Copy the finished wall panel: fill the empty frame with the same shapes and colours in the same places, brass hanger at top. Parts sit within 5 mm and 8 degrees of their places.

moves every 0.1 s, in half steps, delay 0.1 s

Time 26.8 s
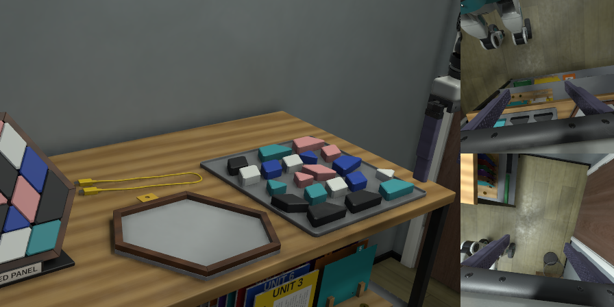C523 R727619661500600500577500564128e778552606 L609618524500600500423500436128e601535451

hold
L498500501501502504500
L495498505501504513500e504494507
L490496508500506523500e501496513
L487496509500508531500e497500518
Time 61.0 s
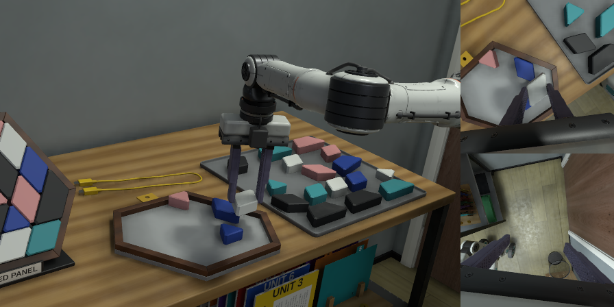C523 R743619695500600500593500537128e774552627 L524655549500600500599500516045e556576482

L490510414e544482458
L493514434500498500500e535490468
L495514455
L496508476
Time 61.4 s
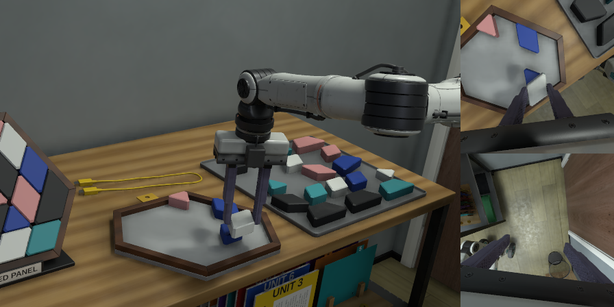C523 R743619695500600500593500537128e774552627 L523657531500600501599500517045e566572472

hold
hold
hold
L500506500
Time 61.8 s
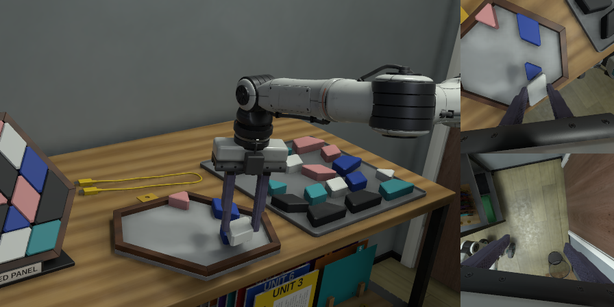C523 R743619695500600500593500537128e774552627 L522658528500600500599500517045e567571471

L500514500
L500526500
L500536500
L499530502
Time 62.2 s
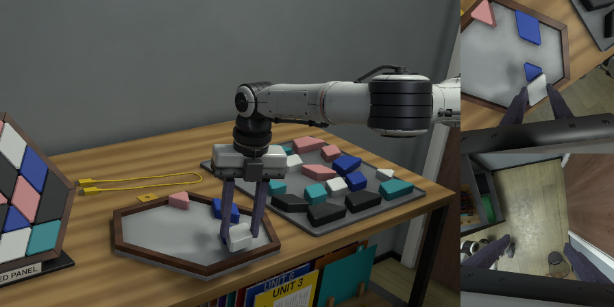C523 R743619695500600500593500537128e774552627 L522663528500600500599500517045e566572472

L500520500500500500510
L501508498500500500507
L500502500
hold
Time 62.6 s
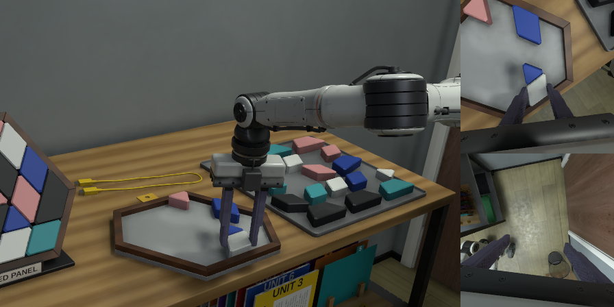C523 R743619695500600500593500537128e774552627 L522666528500600500599500517045e565572473

hold
hold
L500496500
L500480500
L501464502500502500500
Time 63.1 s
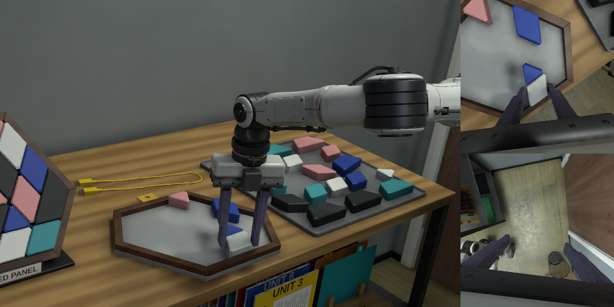C523 R743619695500600500593500537128e774552627 L522666528500600500599500517052e565572473

L510462515500510500500
L525468531500520500505e498504501
L539478556500530500500e487508509
L550488575500534500500e473512522
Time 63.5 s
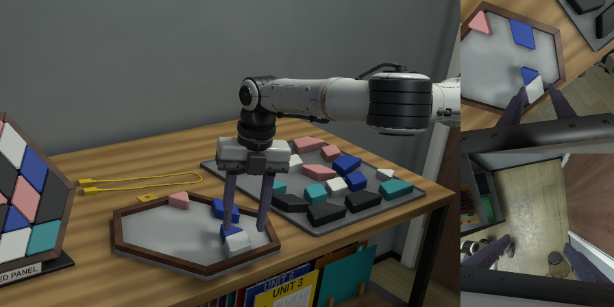C523 R743619695500600500593500537128e774552627 L524659530500600500599500512052e566571472

L558494584498536499500
L561498589500538500500
L561500589501538498500
L561500591501536498500
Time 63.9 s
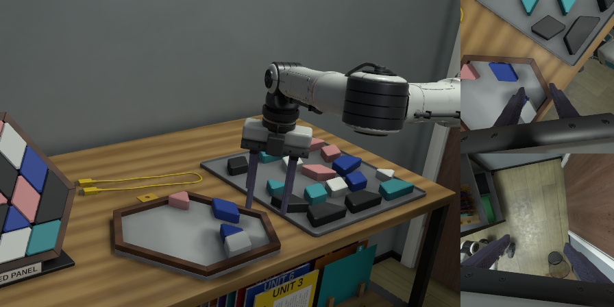C523 R743619695500600500593500537128e774552627 L537657550499600500598501481057e558574479

L563502591500536500500
L563500591500536500500
L563500591501536498500
L561502589502536499500
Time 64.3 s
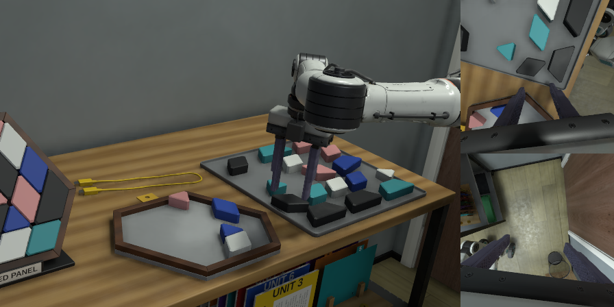C523 R743619695500600500593500537128e774552627 L551657570500600499589500455057e547581496

L558508586502536501500
L553516580500536500500
L544524561500532500500e489524580
L530526541500524500500e495514550
